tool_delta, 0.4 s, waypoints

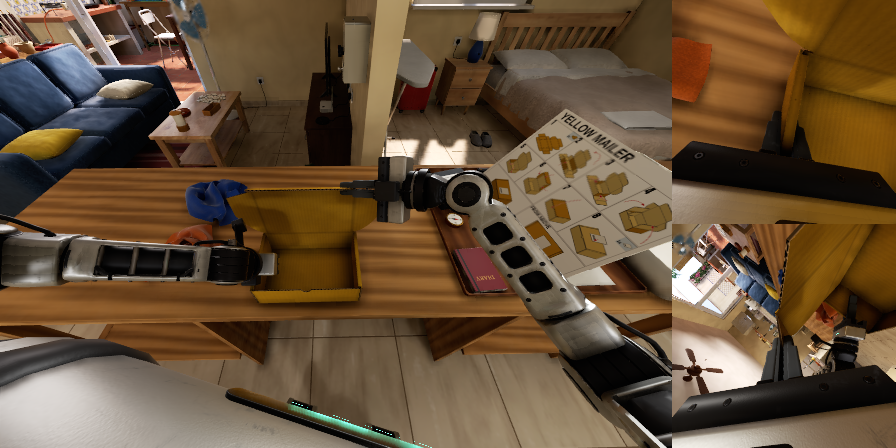R 22 295 342, -84 33 43, 1 80 -60, 3. L -189 522 302, -2 86 50, 100 1 2, 9. Base. Head 14 50. Camera 1347, 0 76 65, 100 0 0

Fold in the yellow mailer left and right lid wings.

R507519504538501443497 L496501506499499500491 B500500500 E499499
